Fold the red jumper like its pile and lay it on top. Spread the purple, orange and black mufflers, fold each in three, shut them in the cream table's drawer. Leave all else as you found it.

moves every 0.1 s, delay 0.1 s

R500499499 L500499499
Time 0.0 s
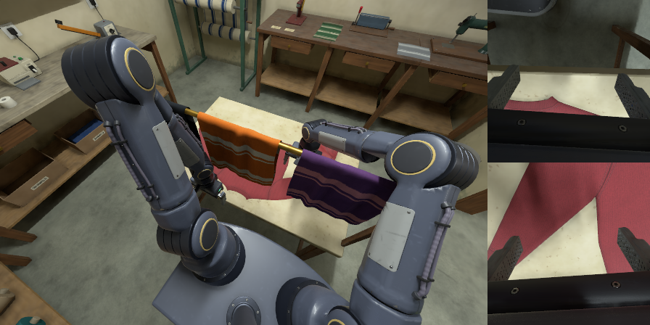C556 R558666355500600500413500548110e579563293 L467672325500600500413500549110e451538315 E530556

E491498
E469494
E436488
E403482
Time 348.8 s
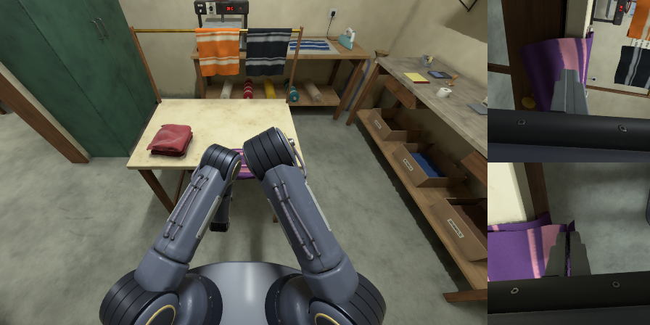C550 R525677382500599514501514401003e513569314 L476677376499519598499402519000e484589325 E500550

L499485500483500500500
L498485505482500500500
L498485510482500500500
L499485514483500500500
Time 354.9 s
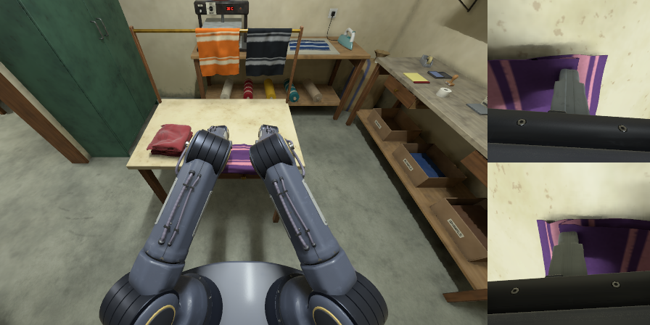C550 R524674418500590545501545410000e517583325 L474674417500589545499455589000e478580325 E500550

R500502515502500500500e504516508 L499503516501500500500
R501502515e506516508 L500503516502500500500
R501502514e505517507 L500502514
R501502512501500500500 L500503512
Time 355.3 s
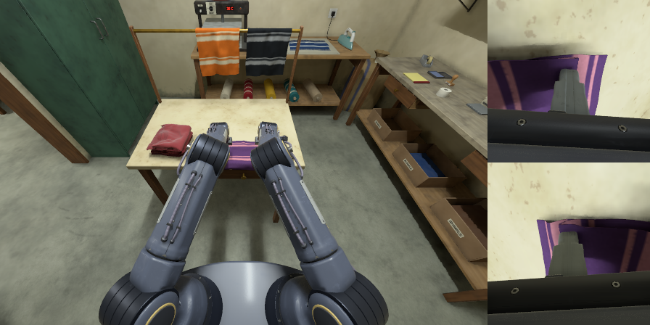C550 R524674425500589546501546411000e519589327 L474673424500589546499454589000e477586327 E500550

R500502507 L499503508501500500500
R500503503
L499503501
hold
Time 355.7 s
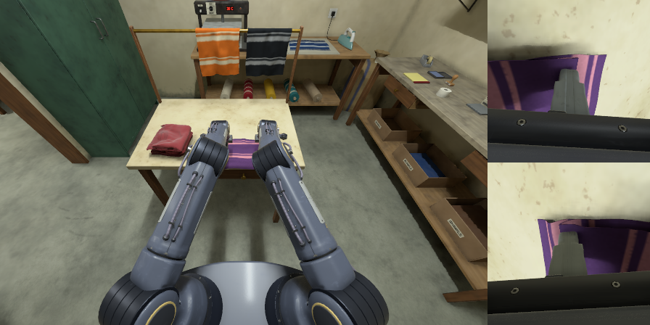C550 R524674428500588547501547412000e519591328 L474673427500588547499453588000e477588328 E500550

hold
R501492496501500501510 L499498497500500500510
R501482491502501501513 L499494496501500500509
R500475485504503502500 L498488493502500499500
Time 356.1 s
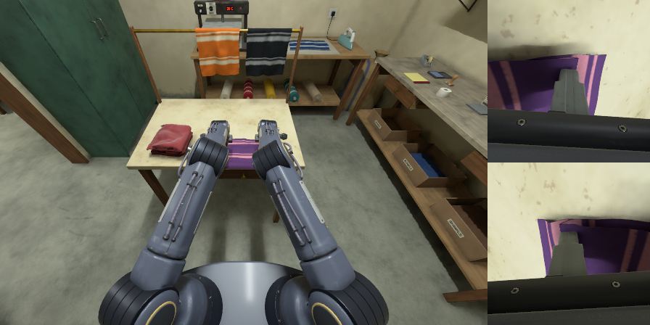C550 R524672427499588548501548412000e519587326 L474673426500588547499453588000e477586327 E500550

R498475476504506504520 L498482491502500499511
R499480467504509507500 L498482490503500500500
R499486460505512509507 L497487489503500500506
R499490456505513510500e500463474 L496489488503500500500e503485492
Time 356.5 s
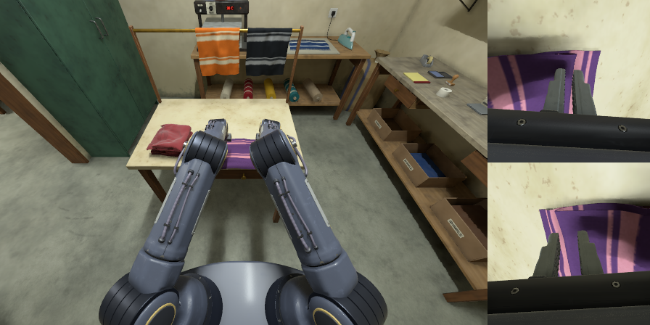C550 R524663416498585553488553416026e517569317 L473667423500586551499449586008e477578324 E500550

R497491453504513510506 L495490487503500500506
R497494455504513510500 L495491486504500500500
R497496459504514511504 L494491485504500500503
R497499467503514511500 L494492484503500500500
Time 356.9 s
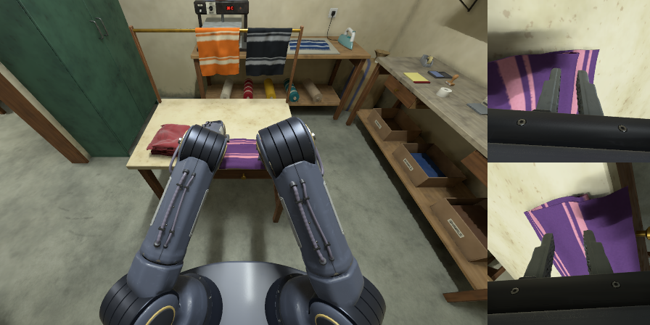C550 R523659397496580560464555425037e524554307 L471663418500584555499445584021e476570319 E500550

R497501473502514511500 L493492484503500500503
R494504476501513511500 L493493483504500500500
R491507477501513511504 L492494482504500500503
R489510478501514512500e529502510 L493495481503500500500
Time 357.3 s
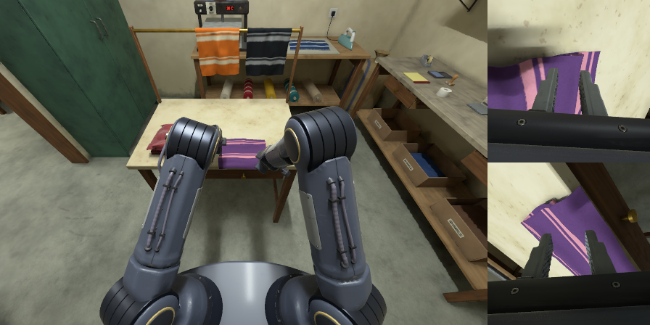C550 R521660386496578563440549436041e535550306 L468660411500580559499441580027e472561315 E500550

R488511480502514512500 L493496482503500500503
R487513482502513511500 L494497482504500500500
R485515484502513512504 L494497482504500500500
R484516488501513512500 L495498483503500500500
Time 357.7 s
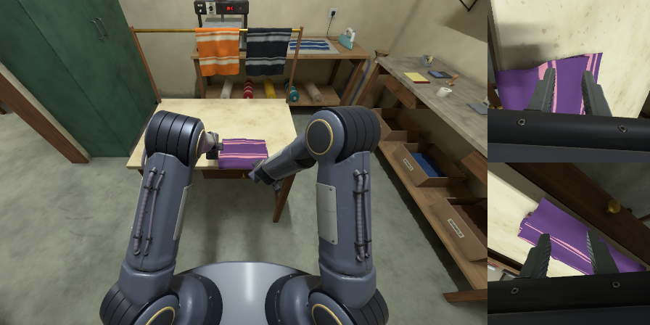C550 R515666378496575566421538451045e543553312 L465658403500577564499436577029e466555312 E500550

R485516491501514512500 L496499483503500500505
R485517494502514512500 L496500482503500500500
R485518499502513511500 L496500482502500500500
R485521504502513511500 L496501482502500500500
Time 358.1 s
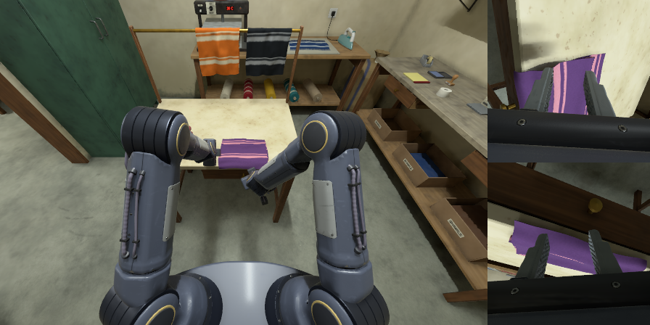C550 R509673375497573568408524470045e541561319 L464658396500574567499433574034e460552309 E500550

R485523507502513512500 L497501483503500500504
R485526511501514512500 L497502482503500500500
R485528514501514511500 L497502482502500500500
R487523513502510509500 L498502486502500500500
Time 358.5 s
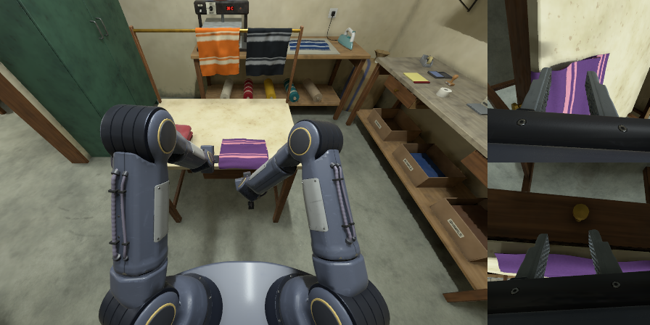C550 R502684379499572570401508490045e537574327 L462659389500572570499430572038e455550308 E500550

R491516510502507506500 L499501490
R496508505 L500500494
R499502501500501501500 L500500497
hold
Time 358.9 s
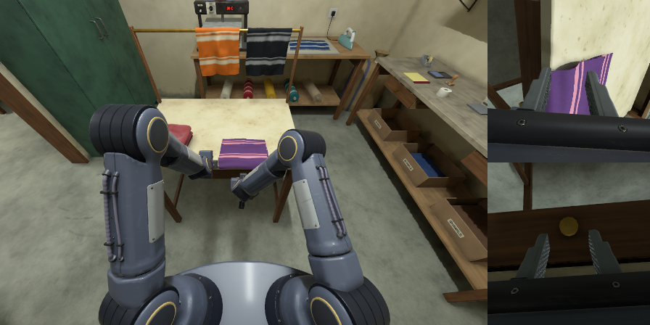C550 R499690382500571571400501499045e536580329 L462660385500571571499429571038e454549307 E500550

hold
R500502502
R500506506500500500497
R500510509
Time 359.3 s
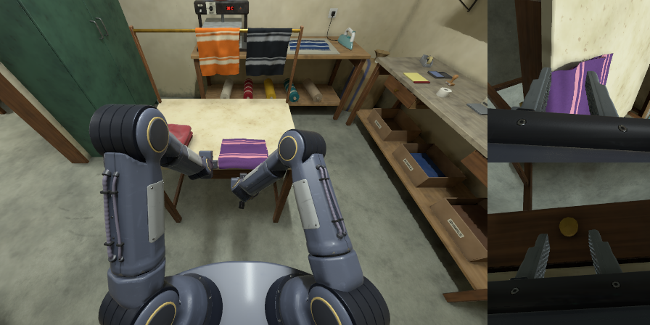C550 R499691383500571571400500499045e536581330 L462660385500571571499429571038e454549307 E500550

R500512511e503514506
R500512513500499500496
R501512513
R500509510
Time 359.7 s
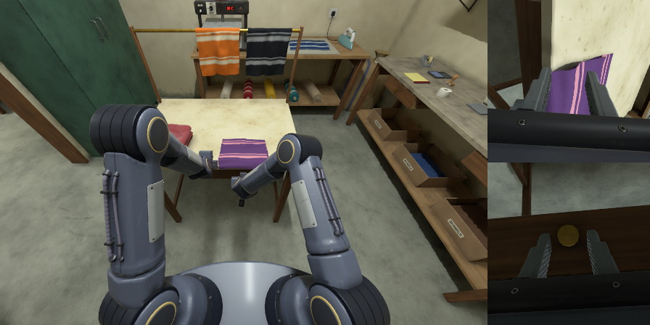C550 R499696389499571571400500499041e536587332 L462660385500571571499429571038e454549307 E500550

R500507506
R500503502
hold
hold
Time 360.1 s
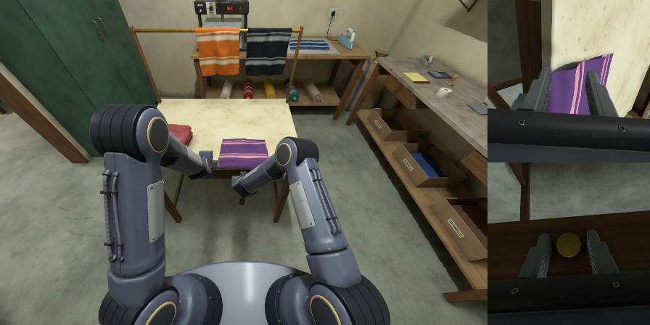C550 R499699391499571571400500499041e535590332 L462660385500571571499429571038e454549307 E500550

R500499499500500501474
hold
hold
hold
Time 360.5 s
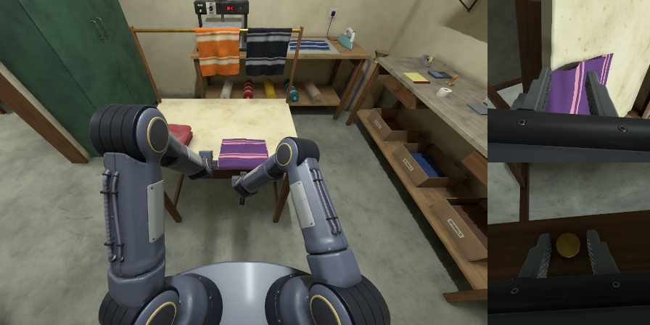C550 R499699391499571570400499499039e536590332 L462660385500571571499429571038e454549307 E500550

hold
hold
R500499500
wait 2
R500499494
R500499487499500500500
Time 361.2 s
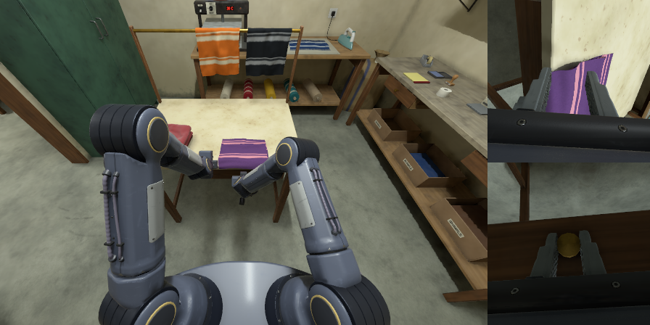C550 R499699391499571570400500499023e536589332 L462660385500571571499429571038e454549307 E500550

R500499478498500500500
R500499473497500500500
R500499471496500500500
R500500472495500500500
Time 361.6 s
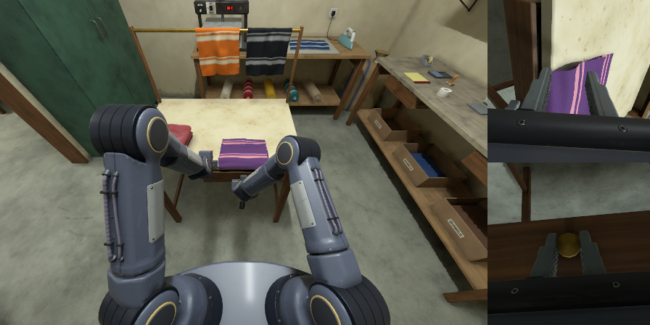C550 R499699384499572569400499499023e536587332 L462660385500571571499429571038e454549307 E500550

R500500472494500500500
R500500471493500500500
R500500471493500500500
R500500472493500500500e502494498
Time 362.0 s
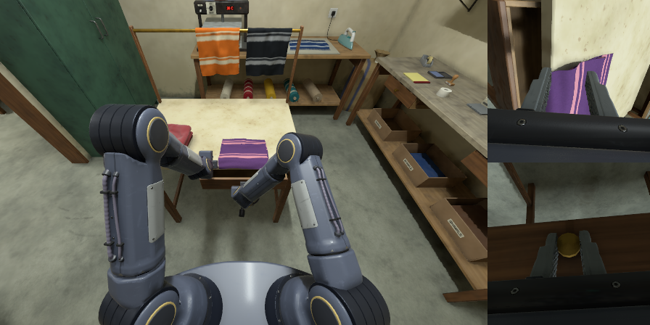C550 R499699371499578562400500499023e536583330 L462660385500571571499429571038e454549307 E500550

R500500471492500500500
R500500471492500500500
R500500472493500500500
R500500472493500500500
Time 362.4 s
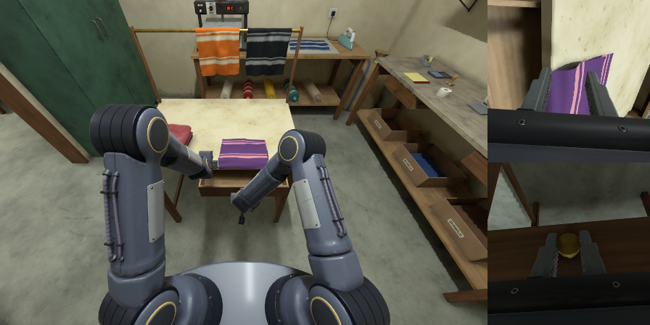C550 R499699360499585553400500499023e536580329 L462660385500571571499429571038e454549307 E500550

R500500471493500500500
R500500471493500500500
R500500471492500500500
R500500473492500500500e502497499
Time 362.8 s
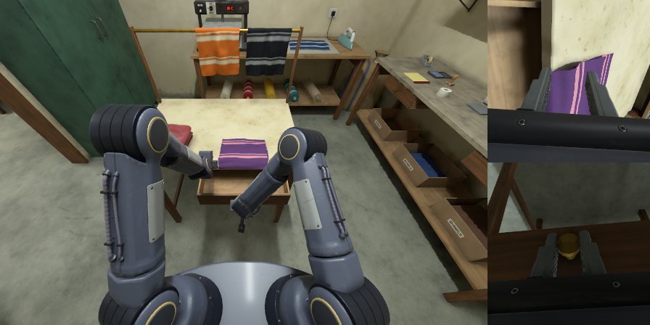C550 R500699348500589545400500499023e535577327 L462660385500571571499429571038e454549307 E500550

R499500479494500500500
R499500484496500500500
R499500491
hold
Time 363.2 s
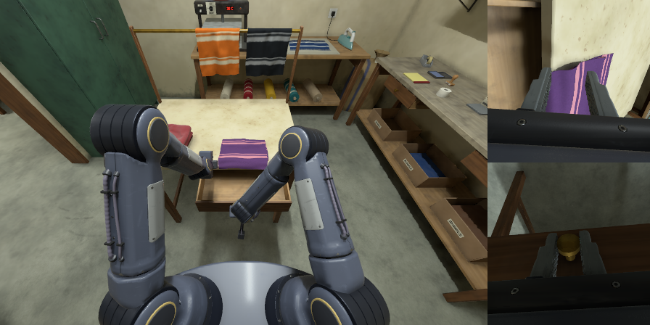C550 R500699341500593538400500499023e535576327 L462660385500571571499429571038e454550307 E500550

hold
R500500494498499500500
R499500489497499500500
R499500484496500500500
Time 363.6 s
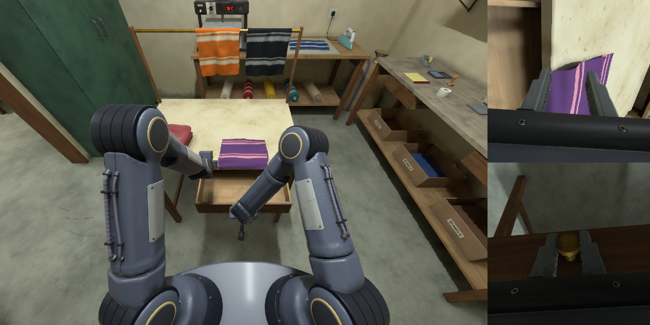C550 R500699338500593536400500499023e535576327 L462660385500571571499429571038e454549307 E500550

R499500481494500500500
R499500480493500501500
R499500479493500501500
R499500479494500500500
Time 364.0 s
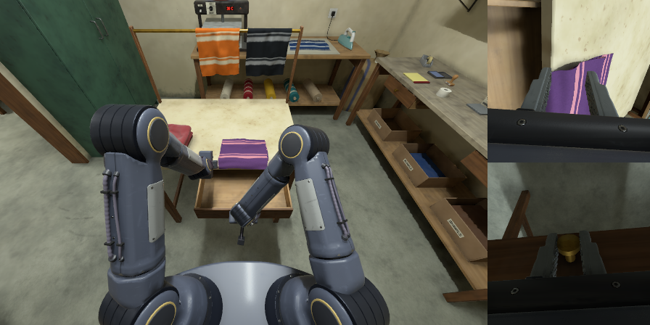C550 R500700331500596527400500499023e535574326 L462660385500571571499429571038e454549307 E500550

R499500479494500500500
R499500479494499500500
R499500479494499501500
R499500483495500501500
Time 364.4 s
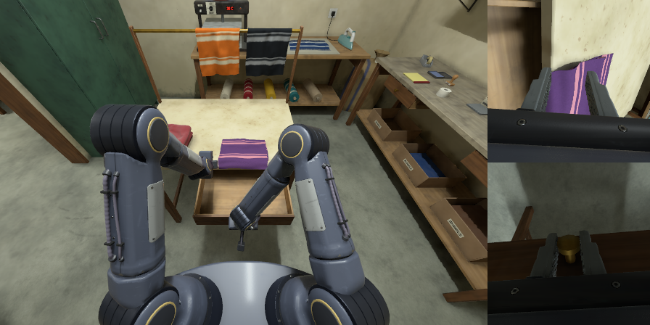C550 R500700322500598519400500499023e535574326 L462660385500571571499429571038e454549308 E500550

R499500489496500500500
R499500494
hold
hold
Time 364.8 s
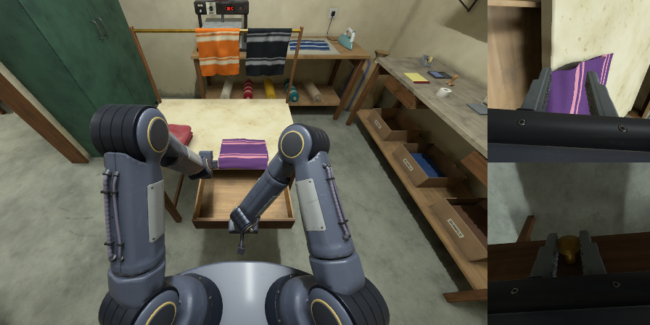C550 R500700320500599516400500499023e535573326 L462660385500571571499429571038e454549308 E500550

hold
R499500498500500501520
Re504503502
hold
hold
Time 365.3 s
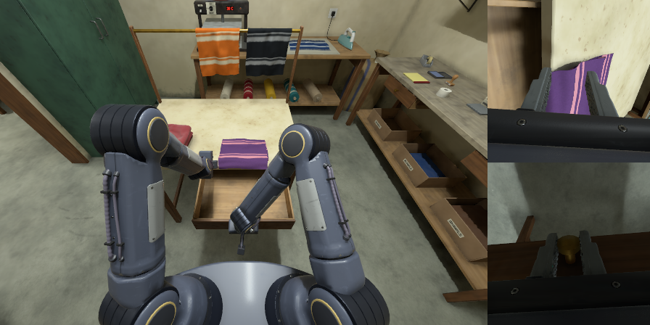C550 R500699319500599516400500499025e536574326 L462660385500571571499429571038e454549307 E500550

hold
R500500501500500500500
R501494500
R501484497
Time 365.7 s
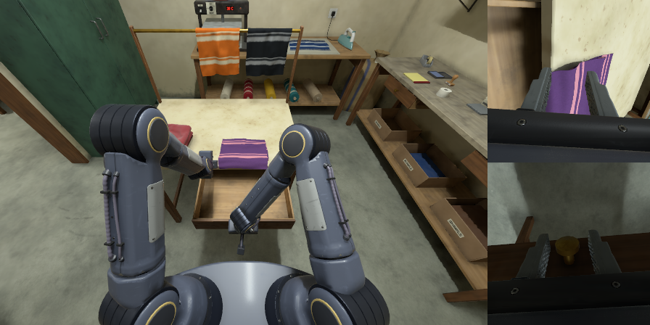C550 R500699319500599516400500499043e536573326 L462660385500571571499429571038e454549307 E500550

R500472495
R500462496
R503458501501497498500
R508457508504491496500
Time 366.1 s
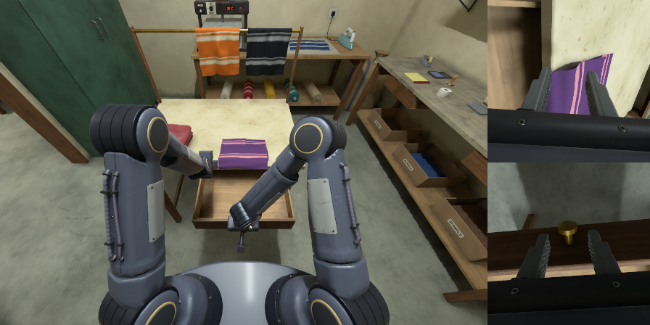C550 R500684319500599517400501497043e542561319 L462660386500571571499429571038e454549308 E500550

R512462514507487494496
R515467519507486493500
R515476521507486492500
R515485521507486492500
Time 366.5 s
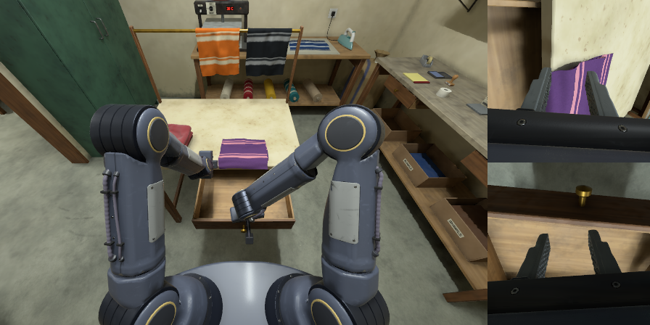C550 R506670326505596527403511478043e550551311 L462660386500571571499429571038e454549308 E500550

R513491519507486491500
R512493517507487491500
R512493516508487490500
R512493516508486490500
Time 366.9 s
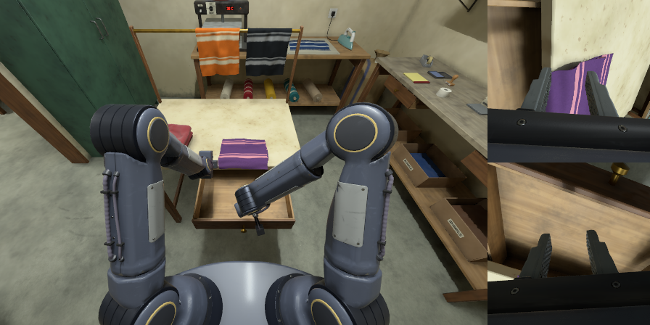C550 R511667334511592538412527461039e550550309 L462660386500571571499429571038e454549308 E500550

R511494516507486491500
R510495517507487491500
R510495517507487491500
R510495516507487491500
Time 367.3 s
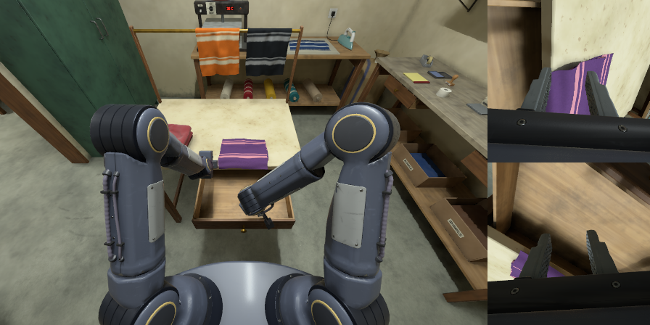C550 R515665342514586550426542448039e549549308 L462660386500571571499429571038e454549308 E500550

R509496516507487491500
R508496517507486491500
R508496517507486491500 L501500498502500500500
R508497518507487491500e501505506 L503502494504500500500e495504505
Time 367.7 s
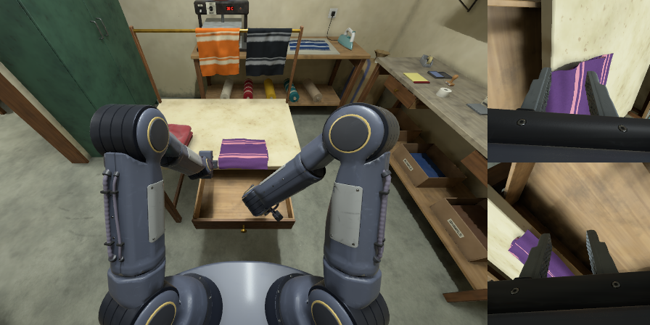C550 R519663349513578561443557440039e549549309 L462660385500570571499429570038e454550308 E500550

R507498519508488491500e500508508 L506505491506500500500e495507508
R506498520510489491500 L508507489509500500500e498510511
R506500521511490491500 L510508490510500500500e503514514
R506502521512490491500 L510509491511500500500e507517516
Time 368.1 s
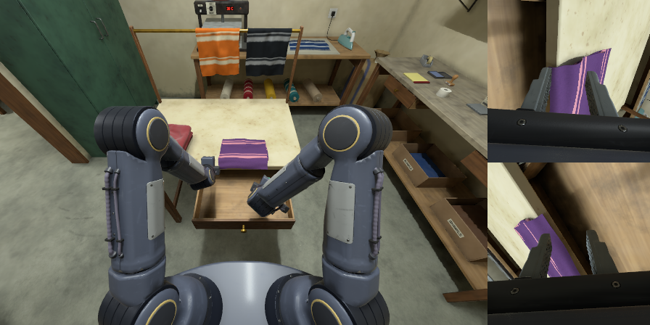C550 R521663358512567573463571441039e548553313 L465663382500561579499421561038e453553312 E500550

R505505522512490492500 L510509494511500500500e510520517
R504507523512491492500 L510509496510500500500e512522517
R505509524513491491500 L511510498511500500500e513525519
R504511523513491492500 L510511500511500500500
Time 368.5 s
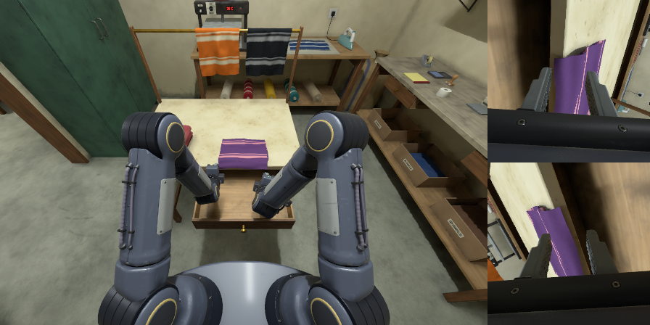C550 R523666369508551585480585451039e544562320 L469667380499548588499412548038e458562319 E500550

R503513523512491492500 L509511501511500500500
R502514524512491492500 L510512502511500500500
R502513522511491492500 L509511501509500500500
R502509516508494494500 L506508501507500500500
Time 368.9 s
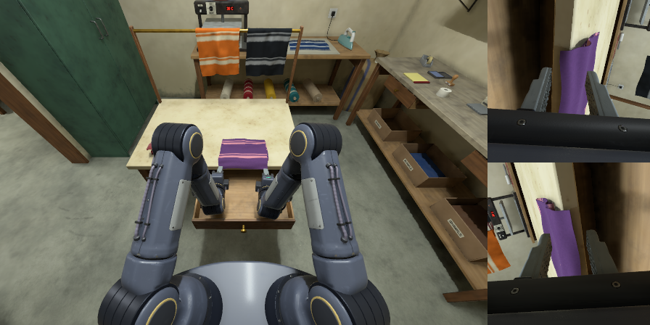C550 R524672379501535594496593465039e540575328 L473673381499535594500406535038e464575326 E500550

R501505509505496497500 L504504500505500499500
hold
hold
hold
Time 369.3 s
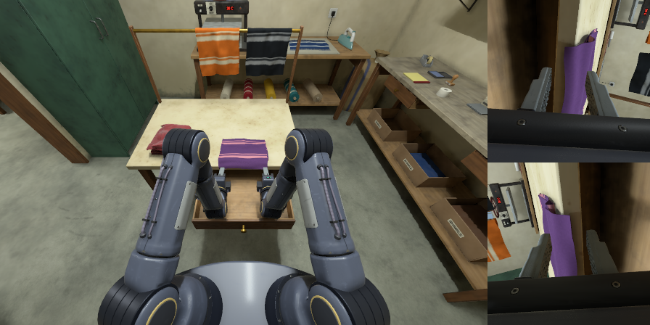C550 R524674382499531595500595469039e539579329 L474674381499530595499405530038e465578327 E500550

hold
R499502512506500500496 L498504513506500501497
R499505523512500500494e496528511 L497508525511500501495
R499506525510500500500e497526509 L497508527510500500500
R500501519507500500500e500515505 L499503520506500499500
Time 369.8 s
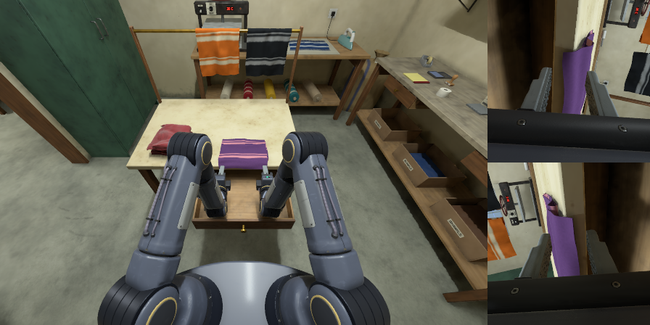C550 R524676388499521598500598479037e538587332 L473677388499521598500402521038e466587330 E500550

R500497511 L500498510503500500500
R500496504501500500496 L500495503501500500496
R500495500 L500494499
R500495499500500500497 L500494497500500500497
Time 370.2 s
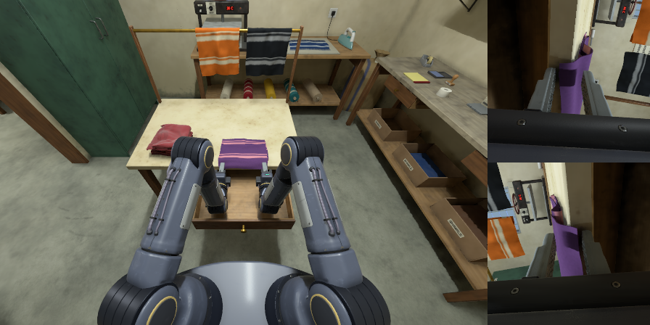C550 R524675393499517599500599483029e538587332 L473676392499517599499401517029e466588331 E500550

R500495499 L500493496
R500495499500500500497 L500493495500500500497
R500496498 L500494495
R500496498500500500496 L500495496500500500496
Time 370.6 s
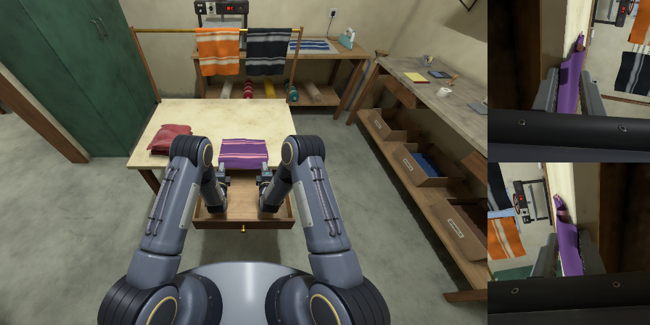C550 R524673392499517598500598483023e539586332 L473673391499517598499402517023e466585330 E500550

R500498499 L500498500
R499500500500500500494 L500500504500500500494
R500502499 L500502504
R500502498500500500486 L500503501500500500486
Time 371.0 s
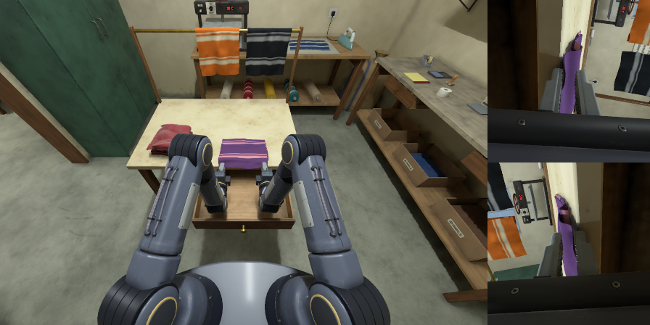C550 R524673392499518598500598482013e538586332 L473673392499517598499402517014e466585330 E500550

R500504498 L500505499
R500506498 L500505498
L500504498
R500501499
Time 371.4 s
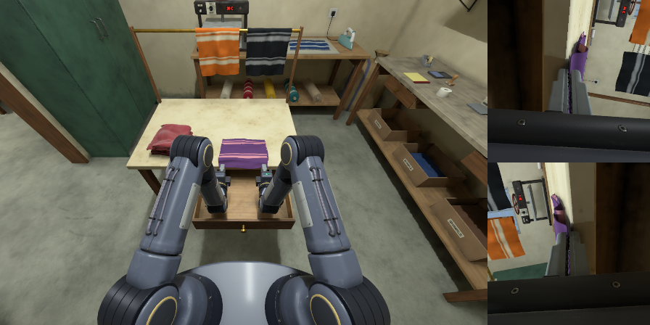C550 R524675392499518598500598482001e538588332 L473675392499517598499402517002e466587330 E500550

hold
hold
hold
Le512501497
Le527500493
